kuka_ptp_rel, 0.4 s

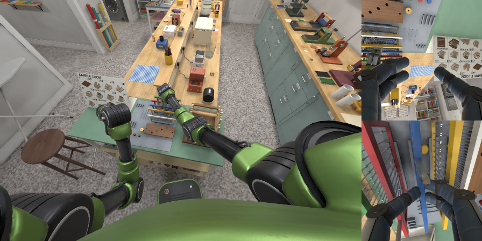R joints -20 42 46 -18 -57 -130, 724 18 124, -4 21 -98, -93 34 11, 1, tips 0 -9 144, 12 9 146, -12 10 146. L joints -10 6 141 -48 -100 -113, 516 247 376, 57 4 -82, 21 96 19, 38, tips 0 28 146, 12 -27 147, -12 -27 147. Torso joints 768. Base. Camera 102 -11 899, 51 -9 -85, -17 -99 0

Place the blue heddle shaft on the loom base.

R: PTP_REL {A1 0.95, A2 -2.06, A3 13.85, A4 1.50, A5 -11.81, A6 -3.99}
R: GRIP(0.0)
L: GRIP(38.1)
